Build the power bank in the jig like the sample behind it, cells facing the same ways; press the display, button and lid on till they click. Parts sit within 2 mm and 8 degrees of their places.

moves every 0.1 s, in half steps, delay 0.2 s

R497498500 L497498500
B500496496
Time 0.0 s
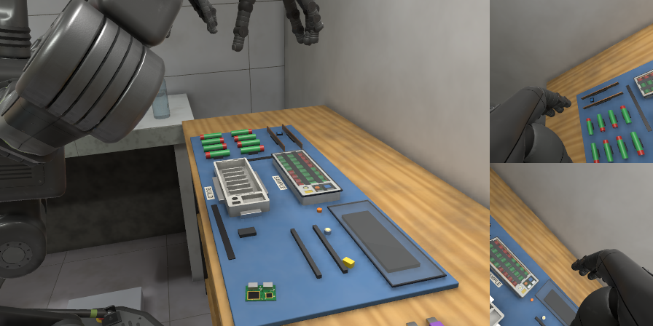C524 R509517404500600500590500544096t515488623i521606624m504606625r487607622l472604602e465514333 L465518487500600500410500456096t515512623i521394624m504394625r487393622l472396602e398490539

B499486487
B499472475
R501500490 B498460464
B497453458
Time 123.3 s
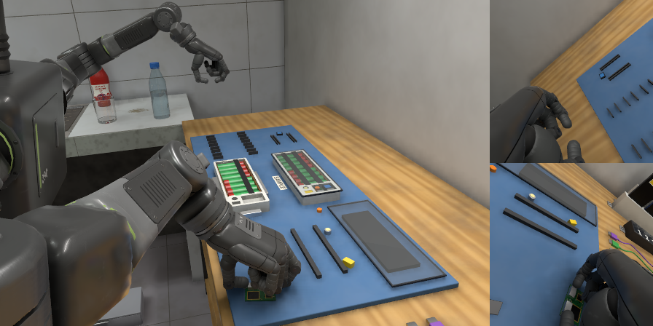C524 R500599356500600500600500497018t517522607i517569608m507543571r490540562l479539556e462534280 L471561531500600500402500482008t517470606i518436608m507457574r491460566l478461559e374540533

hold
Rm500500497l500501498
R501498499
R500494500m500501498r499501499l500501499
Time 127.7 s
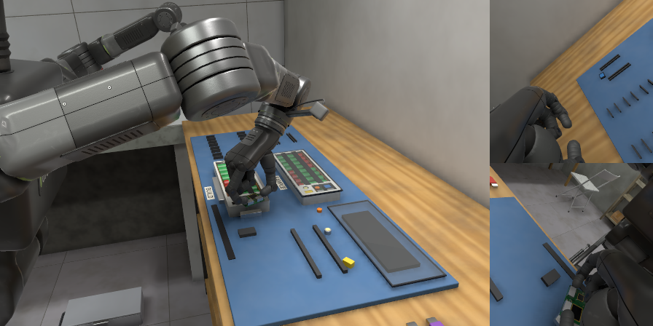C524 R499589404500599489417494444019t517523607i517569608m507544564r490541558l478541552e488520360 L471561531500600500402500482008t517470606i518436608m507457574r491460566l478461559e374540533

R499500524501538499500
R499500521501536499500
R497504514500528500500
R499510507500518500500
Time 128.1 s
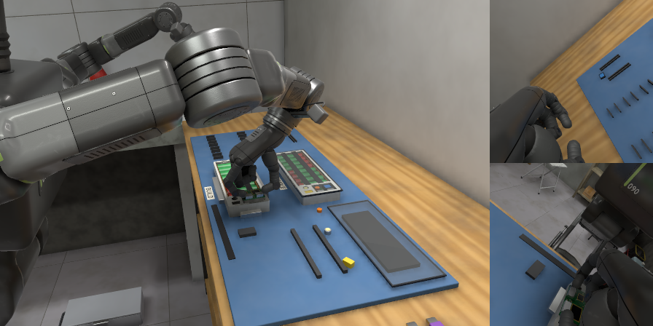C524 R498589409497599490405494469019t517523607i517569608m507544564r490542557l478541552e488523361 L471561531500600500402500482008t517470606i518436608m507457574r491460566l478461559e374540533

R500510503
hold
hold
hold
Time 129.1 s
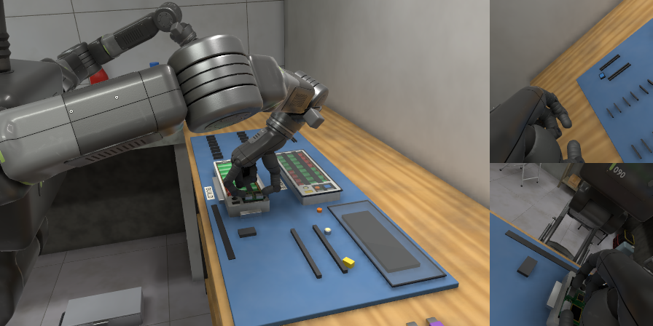C524 R498591411497599487402494479019t517523607i517569608m507544564r490542557l478541552e489525361 L471561531500600500402500482008t517470606i518436608m507457574r491460566l478461559e374540533

R499502499487498496500e498516520
R499504499494500497500
hold
R500500500
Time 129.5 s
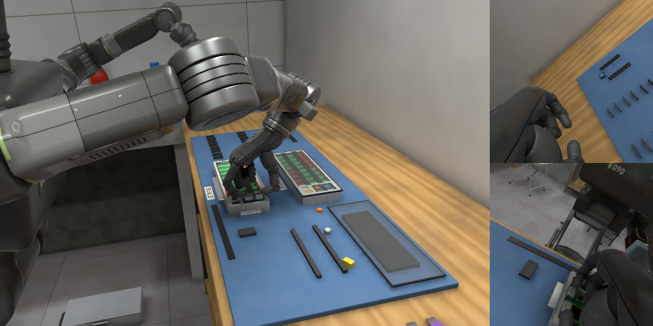C524 R498592411501597476402495479019t517523607i517569608m507544564r490542557l478541552e488526366 L471561531500600500402500482008t517470606i518436608m507457574r491460566l478461559e374540533

R500500500506500497500
R499500499511500497500
R497500494514500494500
R497502494514500494500
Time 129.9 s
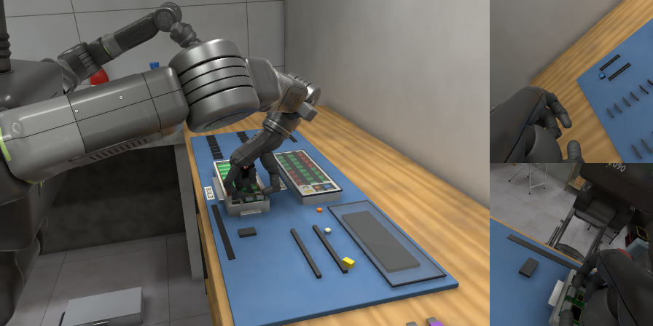C524 R499592411502598478402497479019t517523607i517569608m507544564r490542557l478541552e488526366 L471561531500600500402500482008t517470606i518436608m507457574r491460566l478461559e374540533

R497502497
R497504497
hold
hold
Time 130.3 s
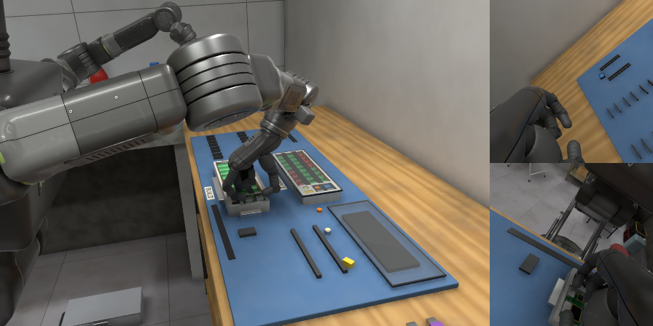C524 R498593411505599485402502479019t517522607i517569608m507544564r490542557l478541552e489524361 L471561531500600500402500482008t517470606i518436608m507457574r491460566l478461559e374540533

hold
hold
hold
Rt499501499i500497499
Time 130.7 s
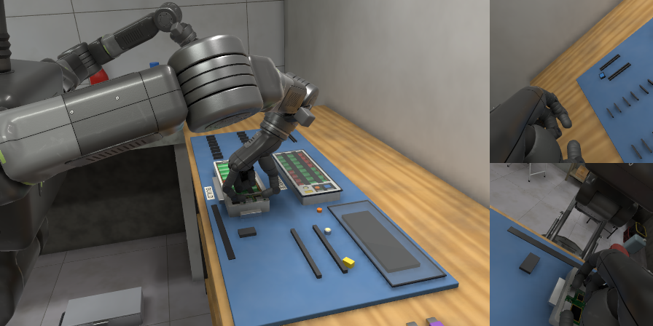C524 R498594411505599485402502479019t517522607i517569608m507544564r490542557l478541552e489525361 L471561531500600500402500482008t517470606i518436608m507457574r491460566l478461559e374540533

R499496499t501500500i500499500
Rt500499500i500501500
Rt500498500i500502500
Rt499497500i500503500
Rt499496500i499506500m500499504r500499504l500499503
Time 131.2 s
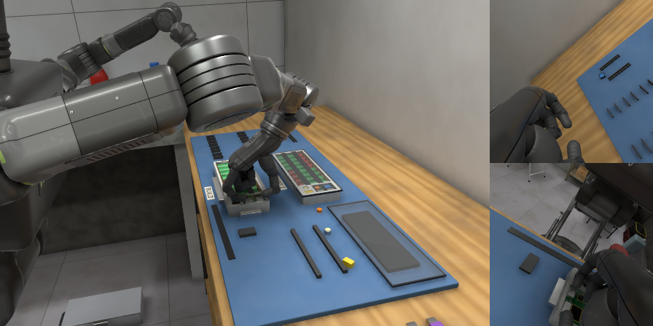C524 R498593411505599485402501479019t517522607i517569608m507544564r490542557l478541552e489524361 L471561531500600500402500482008t517470606i518436608m507457574r491460566l478461559e374540533

R499492496t499498499m500500506
R499486496m500500506
Rm500500506r500500502l500500502
R499494499r500500502
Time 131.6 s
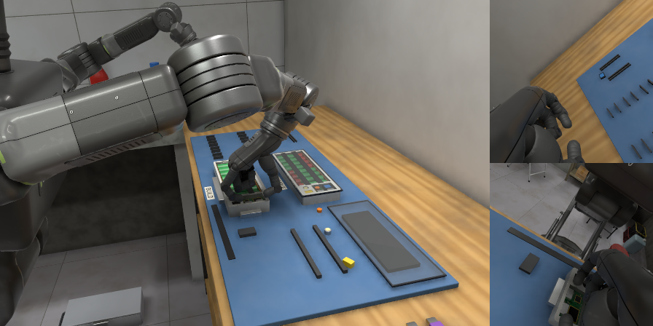C524 R498593411505599485402501479026t516518607i517574608m507544568r490541560l478540554e489524361 L471561531500600500402500482008t517470606i518436608m507457574r491460566l478461559e374540533

Rr500500502l500500502
Rr500500502
Rr500500502l500500502
R500498494501496501500t501505500i501494500m500500501r500499503l501499503
R504498493501490501500t502511500i501489500
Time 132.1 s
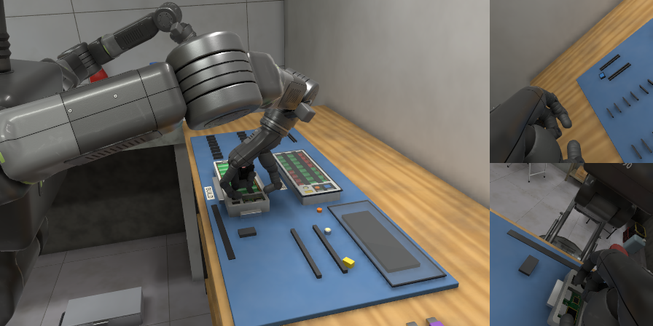C524 R498592411505599485402502479026t516518606i516575608m507544574r490541563l478540557e489524361 L471561531500600500402500482008t517470606i518436608m507457574r491460566l478461559e374540533

R511498488501482501500t501506499i501494498m500500499r500499500l501499500
R517498486501474501500t500498500i500499500m499500500r500500501l501500500
R521496481501468501500t500500501i500498500
R522496480503464503500t500501500i500497501m500500501r500500501
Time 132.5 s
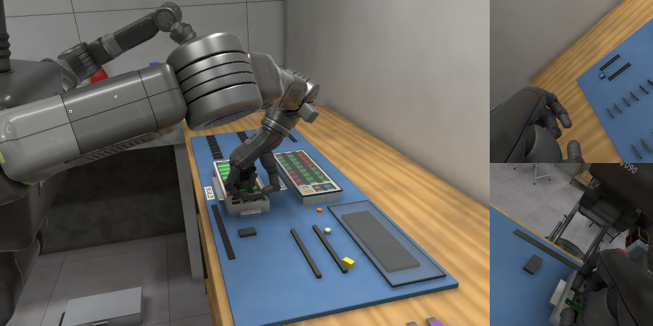C524 R500592410505599486404501473014t517526606i517567607m507544574r490540566l479539560e489524361 L471561531500600500402500482008t517470606i518436608m507457574r491460566l478461559e374540533

R524498478501462504500t500503500
R524498478501460504500t500503499
R524498478500460503500t501511496i502490495m500500498r500500498l500500498
R524498478501462501500t500501500i500499500m499500500r500500499l500499500
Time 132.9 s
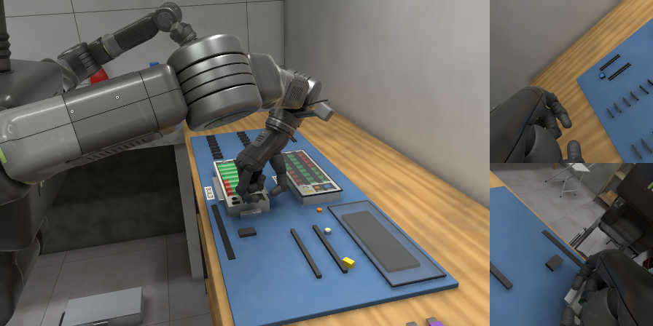C524 R504592407505599489413499450013t517526606i517565608m506543574r490540566l479539560e488525362 L471561531500600500402500482008t517470606i518436608m507457574r491460566l478461559e374540533

R525498477503462503500t500502500i500498500m500500499l500499500
R525496477501462504500t500497502i499505503m500500501r500500501l500500501
R525496477501462504500
R524498478500460503500
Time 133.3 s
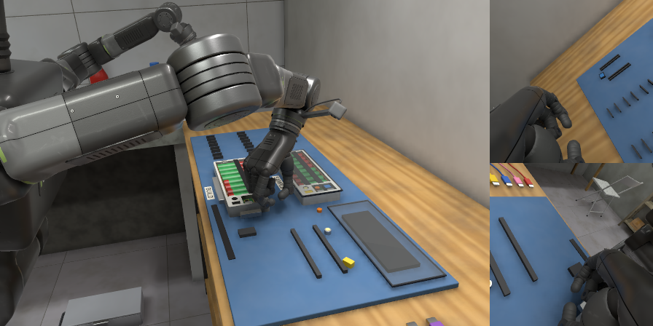C524 R510592403506600492430498428007t517530605i518562607m506543574r490540565l479539559e488524362 L471561531500600500402500482008t517470606i518436608m507457574r491460566l478461559e374540533

R524498478501460501500i500501500
R524498478503462503500
R525498477501462504500
R526498478501462504500
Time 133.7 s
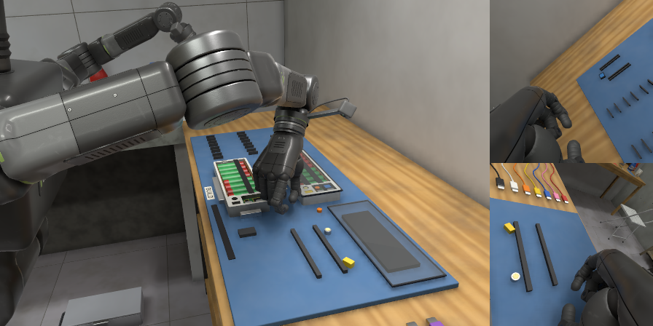C524 R515592399505600494453497412009t518530606i518564608m506543574r490540566l479539560e489523360 L471561531500600500402500482008t517470606i518436608m507457574r491460566l478461559e374540533

R526498478503462503500
R525498477503462503500
R524498478501462501500
R524498478500462503500
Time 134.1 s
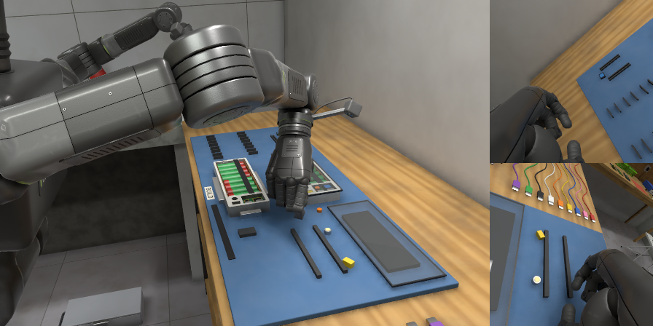C524 R520592395503600497478498403009t518530606i518565608m506543574r490540566l479539560e489521357 L471561531500600500402500482008t517470606i518436608m507457574r491460566l478461559e374540533

R525498480501462504500
R524498478503464503500
R519502483503470503500
R511510488501480501500
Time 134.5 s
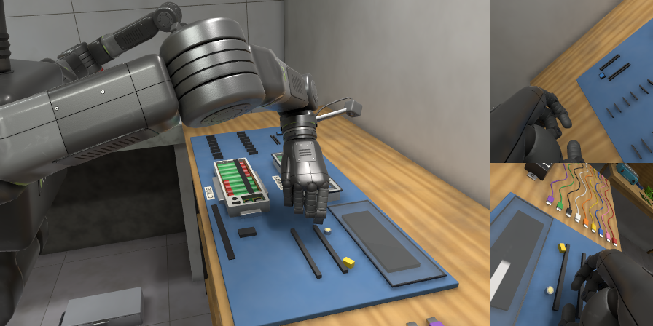C524 R526592391501600498505498400009t518530606i518565608m506543574r490540566l479539560e489520352 L471561531500600500402500482008t517470606i518436608m507457574r491460566l478461559e374540533

R506512494500488500500
R501508496
hold
hold
